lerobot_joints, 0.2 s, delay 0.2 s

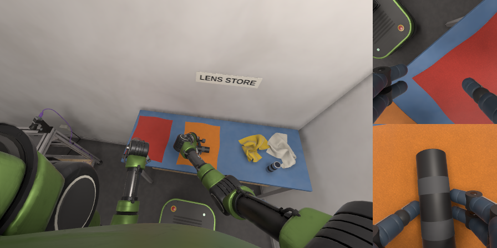R joints -42 18 52 -50 -61 -125, 494 -3 871, 1 -42 -91, -100 -1 0, 33, tips 0 -25 145, 12 25 147, -12 25 146. L joints 8 -23 117 -26 -63 -137, 360 302 972, 0 0 -100, 70 71 0, 66, tips 0 42 145, 12 -41 146, -12 -41 146. Torso joints 828. Base. Camera 100 13 1818, 51 9 -86, 17 -99 0
{"right_j1.pos": -42.4, "right_j2.pos": 17.9, "right_j3.pos": 52.3, "right_j4.pos": -50.2, "right_j5.pos": -60.9, "right_j6.pos": -125.4, "right_grip.pos": 26, "right_thumb_x.pos": 0.0, "right_thumb_y.pos": -24.6, "right_thumb_z.pos": 144.8, "right_index_x.pos": 11.5, "right_index_y.pos": 25.2, "right_index_z.pos": 146.6, "right_middle_x.pos": -11.5, "right_middle_y.pos": 24.9, "right_middle_z.pos": 146.3, "left_j1.pos": 7.6, "left_j2.pos": -23.3, "left_j3.pos": 117.3, "left_j4.pos": -26.0, "left_j5.pos": -62.9, "left_j6.pos": -136.8, "left_grip.pos": 52, "left_thumb_x.pos": 0.0, "left_thumb_y.pos": 42.1, "left_thumb_z.pos": 145.1, "left_index_x.pos": 11.5, "left_index_y.pos": -40.9, "left_index_z.pos": 146.3, "left_middle_x.pos": -11.5, "left_middle_y.pos": -41.0, "left_middle_z.pos": 146.3, "t1.pos": 827.9, "forward.pos": 0.0, "left.pos": 0.0, "turn_left.pos": 0.0}

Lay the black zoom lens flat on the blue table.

{"right_j1.pos": -42.4, "right_j2.pos": 18.3, "right_j3.pos": 51.2, "right_j4.pos": -50.5, "right_j5.pos": -60.5, "right_j6.pos": -124.7, "right_grip.pos": 14, "right_thumb_x.pos": 0.0, "right_thumb_y.pos": -7.1, "right_thumb_z.pos": 139.4, "right_index_x.pos": 11.5, "right_index_y.pos": 8.6, "right_index_z.pos": 141.6, "right_middle_x.pos": -11.5, "right_middle_y.pos": 9.2, "right_middle_z.pos": 141.4, "left_j1.pos": 7.6, "left_j2.pos": -23.3, "left_j3.pos": 117.3, "left_j4.pos": -26.0, "left_j5.pos": -62.9, "left_j6.pos": -136.8, "left_grip.pos": 52, "left_thumb_x.pos": 0.0, "left_thumb_y.pos": 42.9, "left_thumb_z.pos": 145.1, "left_index_x.pos": 11.5, "left_index_y.pos": -41.7, "left_index_z.pos": 146.3, "left_middle_x.pos": -11.5, "left_middle_y.pos": -41.7, "left_middle_z.pos": 146.3, "t1.pos": 827.9, "forward.pos": 0.0, "left.pos": 0.0, "turn_left.pos": 0.0}
